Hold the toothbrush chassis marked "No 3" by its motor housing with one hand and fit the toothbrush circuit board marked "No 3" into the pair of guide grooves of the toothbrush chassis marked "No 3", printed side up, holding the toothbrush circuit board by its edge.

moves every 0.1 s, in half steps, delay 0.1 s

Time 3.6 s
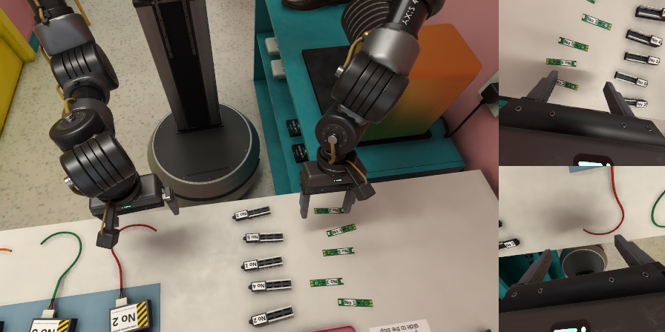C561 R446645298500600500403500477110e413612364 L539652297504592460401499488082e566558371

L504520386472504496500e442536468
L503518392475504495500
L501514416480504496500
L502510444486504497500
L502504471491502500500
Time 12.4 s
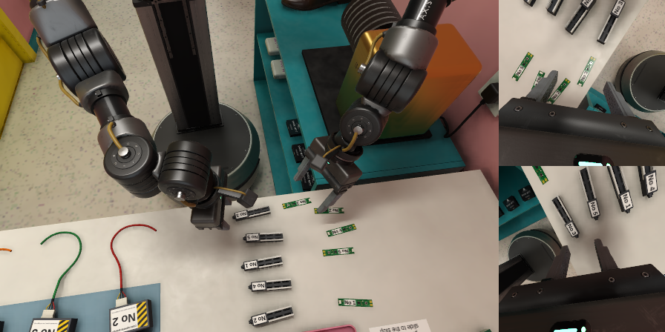C561 R488654303523597503503502400044e425595352 L533656316465591476457507590082e575553378

R522504519498470495500 L509498505508528511500
R516502513498478495500 L507500504507520508500
R510502508499486497500 L503498502503512506500
hold
R500500500
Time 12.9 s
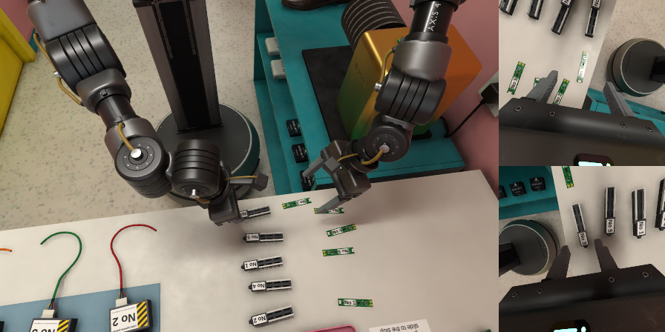C561 R492655307525597506524500403044e427592351 L535656317454588489476500597082e573554375

hold
hold
R498506499500500500489 L498504499500500500460
R498512499 L498506499500500500460
R499520497 L498510499500500500460
R499528497 L498514499500500500460
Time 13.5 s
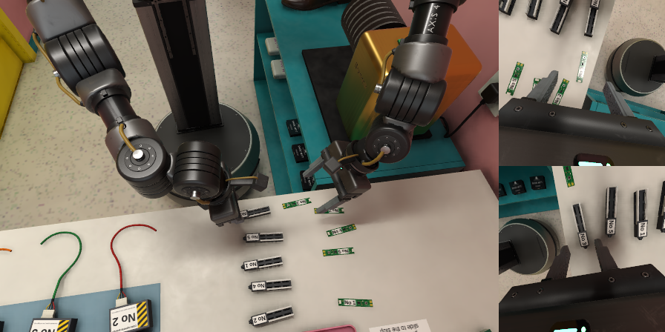C561 R492657307525597506524500403034e426592351 L535657317454588489476500597067e572555375

R499532497 L496518500500500500468
R501532498500498500500 L494518499
R501526498 L492522498
R501518498 L492528498
R501512498 L492528498
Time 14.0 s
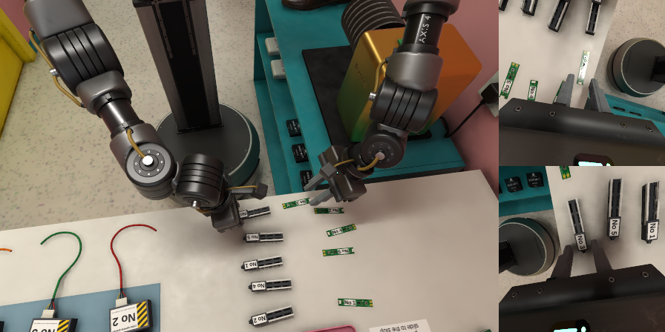C561 R492665306525597507525501403033e427590350 L534662317454588489476500597028e569559374

R500506500 L494524499
L496516500
L498508499
hold
hold
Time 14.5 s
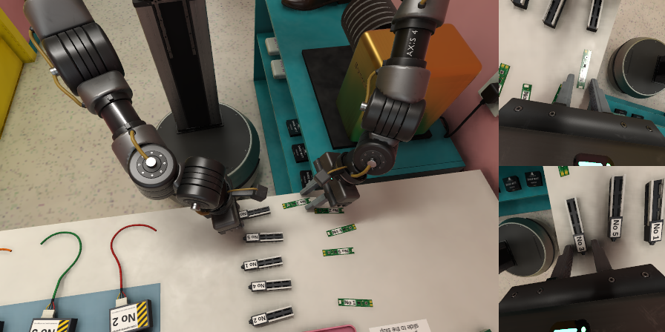C561 R492666306525597507525500403033e427590350 L533666316454588489476500597027e567562373

hold
R500502500500500500466 L500502500500500500482
hold
R500500500
hold
hold
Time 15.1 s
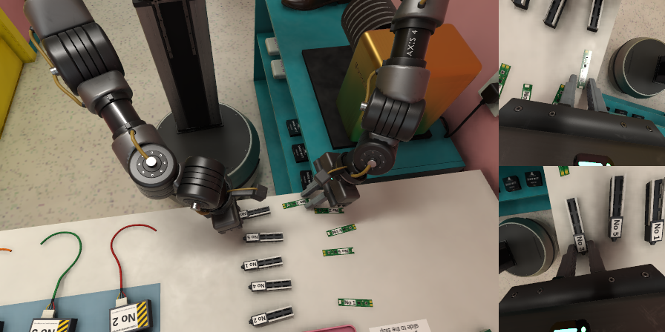C561 R492666306525597507525500403017e427590350 L533666316454588488476500597013e567562373

L501502503501500498500
L499500502501500498496
L499494502500500500504
L494488499
L485484494
